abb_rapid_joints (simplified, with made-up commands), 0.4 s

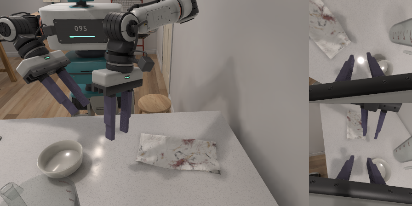R joints 105 29 -94 104 -88 51 9, 507 51 134, 32 56 -76, 92 -39 10, 42. L joints 115 30 -112 77 110 -73 94, 595 168 108, 21 -11 -97, 76 -61 24, 42. Torso joints 343. Camera 986 234 453, -83 7 -55, 8 100 1
T_ROB_R: MoveAbsJ [104.5,29.4,-93.8,103.6,-88.3,51.4,8.7], v10, fine, tool0;
T_ROB_R: g_MoveTo 41.8;
T_ROB_L: MoveAbsJ [115.4,30.5,-112.5,77.0,109.8,-73.1,93.6], v10, fine, tool0;
T_ROB_L: g_MoveTo 41.7;
Set_torso [342.6];

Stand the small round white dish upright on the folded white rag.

T_ROB_R: MoveAbsJ [105.9,40.8,-93.3,115.1,-87.0,52.8,8.6], v200, fine, tool0;
T_ROB_L: MoveAbsJ [114.1,22.1,-109.9,78.8,111.0,-71.0,98.9], v300, fine, tool0;
Set_torso [343.5];
